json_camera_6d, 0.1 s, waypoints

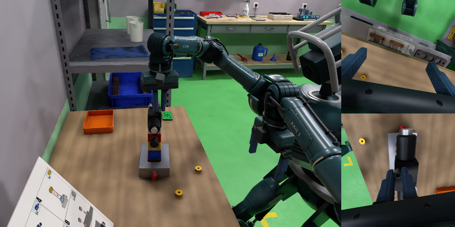R -37 -21 848, -3 88 48, -97 10 -24, 13. L 269 137 728, -3 88 48, 30 46 -83, 110. Base. Camera 646, 3 -88 -48
{"right": {"position": [-0.037, -0.021, 0.848], "rotation": [0.257, 0.471, -0.844, -0.966, 0.096, -0.240], "gripper": 0.013}, "left": {"position": [0.269, 0.137, 0.728], "rotation": [0.953, -0.118, 0.280, 0.302, 0.464, -0.833], "gripper": 0.110}, "base": [0.000, 0.000, 0.000]}

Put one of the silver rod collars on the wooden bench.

{"right": {"position": [-0.036, -0.032, 0.842], "rotation": [0.263, 0.473, -0.841, -0.964, 0.101, -0.245], "gripper": 0.000}, "left": {"position": [0.269, 0.137, 0.728], "rotation": [0.953, -0.117, 0.280, 0.302, 0.464, -0.833], "gripper": 0.110}, "base": [-0.001, 0.000, 0.000]}
